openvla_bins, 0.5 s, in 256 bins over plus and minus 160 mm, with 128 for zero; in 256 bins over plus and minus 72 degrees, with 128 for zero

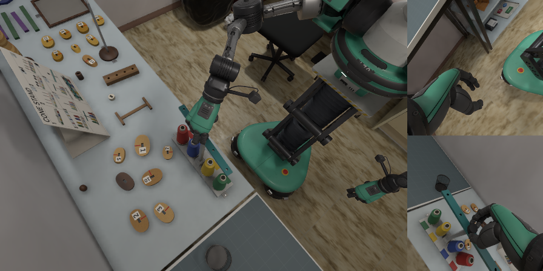R 2 -2 707, -7 40 91, -49 78 -38, 17, tips 13 31 124, 25 64 125, 6 62 124, -9 40 59, -21 39 53. L 688 246 1024, 23 26 94, 89 -45 -9, 30, tips 15 -24 124, 24 -69 125, 7 -69 126, -10 -40 66, -22 -39 59. Base. Camera 1698, 7 -41 -91

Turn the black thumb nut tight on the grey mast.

129 128 128 128 128 128 6 129 129 127 127 127 128 128 128 128 127 129 127 128 129 127 128 128 128 128 128 128 82 128 128 128 128 128 128 128 128 128 128 128 128 128 128 128 128 128 128
